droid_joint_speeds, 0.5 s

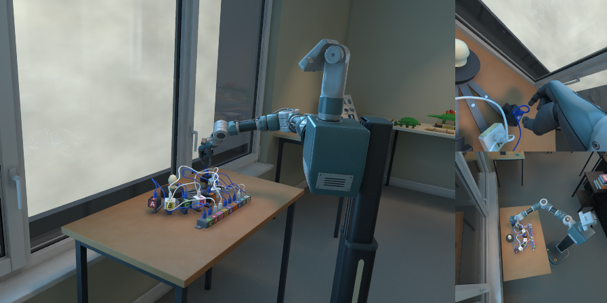R joints 65 81 -79 77 54 -53 44, 506 -630 131, -12 -17 -98, 80 -60 0, 14, tips 15 26 124, 15 68 125, 6 43 74, -10 40 66, -22 39 60. Torso joints 733. Base. Camera 281 1247 714, 6 -96 -26, -99 -8 7

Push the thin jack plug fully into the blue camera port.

[-0.07, -0.02, -0.02, -0.05, -0.01, 0.08, 0.04, 0.85, 0.000, 0.000, 0.000, 0.000, 0.000, 0.000, 0.000, 0.000, 0.000, 0.000, 0.000, 0.000, 0.000, 0.000, 0.000, 0.000, 0.000, 0.000, 0.000]
